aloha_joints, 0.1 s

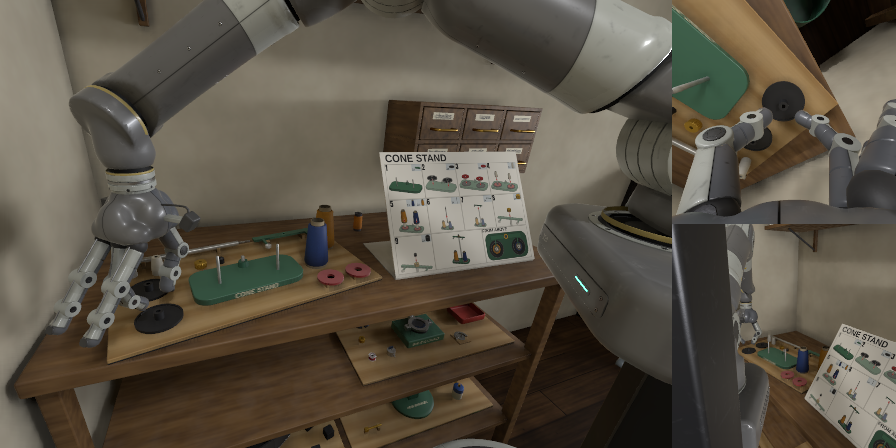R joints -3 58 9 67 -27 66 -93, 750 94 850, 0 0 -100, 3 100 0, 30, tips 0 -28 176, 30 125 157, 0 25 178, -30 125 157. Torso joints 755. Base. Camera 347 447 1170, 24 -89 -38, -96 -28 5
[-0.051, 1.011, 0.155, 1.162, -0.475, 1.147, -1.623, 0.20, 0.000, -0.028, 0.176, 0.030, 0.125, 0.157, 0.000, 0.025, 0.178, -0.030, 0.125, 0.157, 0.755, 0.000, 0.000, 0.000]

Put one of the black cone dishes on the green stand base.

[-0.051, 1.027, 0.155, 1.157, -0.473, 1.134, -1.618, 0.20, 0.000, -0.028, 0.176, 0.030, 0.125, 0.157, 0.000, 0.026, 0.178, -0.030, 0.125, 0.157, 0.755, 0.000, 0.000, 0.000]
